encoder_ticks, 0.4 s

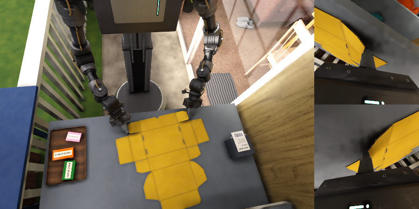R joints 0 10 -22 92 -18 -47 42, 487 -117 23, 54 31 -78, -12 95 30, 0. L joints -9 32 -24 101 -12 -40 64, 435 282 23, 60 -16 -78, -13 95 -29, 0. Torso joints 920. Base. Camera 758 -51 1023, -38 13 -91, 14 99 8
2051,2163,1793,3091,1844,1509,2525,0,1946,2416,1770,3200,1910,1592,2781,0,920,0,0,2048

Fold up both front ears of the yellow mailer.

2049,2139,1804,3160,1796,1446,2569,0,1953,2415,1782,3276,1855,1539,2840,0,920,0,0,2048
